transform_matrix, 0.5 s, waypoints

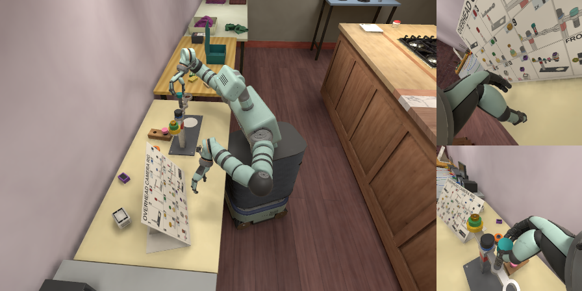R 470 -146 1092, -6 49 -87, 99 13 1, 25, tips 13 20 104, 18 57 105, 3 58 105. L 476 297 860, -5 5 -100, -77 -63 1, 59, tips 13 -3 105, 18 -75 105, 3 -75 106. Base. Camera 571 947 1762, -20 -68 -70, -96 28 -1
right matrix: -0.122 0.991 -0.058 0.470 0.863 0.134 0.488 -0.146 0.491 0.010 -0.871 1.092; gripper: 0.025; thumb: 0.013 0.020 0.104; index: 0.018 0.057 0.105; middle: 0.003 0.058 0.105
left matrix: 0.632 -0.773 -0.054 0.476 -0.771 -0.635 0.053 0.297 -0.076 0.008 -0.997 0.860; gripper: 0.059; thumb: 0.013 -0.003 0.105; index: 0.018 -0.075 0.105; middle: 0.003 -0.075 0.106
base: 0.000 0.000 0.000

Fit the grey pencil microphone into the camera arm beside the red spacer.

right matrix: -0.119 0.991 -0.062 0.470 0.866 0.134 0.482 -0.147 0.486 0.004 -0.874 1.062; gripper: 0.011; thumb: 0.014 0.031 0.101; index: 0.017 0.049 0.103; middle: 0.003 0.055 0.104
left matrix: 0.632 -0.773 -0.055 0.476 -0.771 -0.635 0.053 0.297 -0.076 0.009 -0.997 0.860; gripper: 0.060
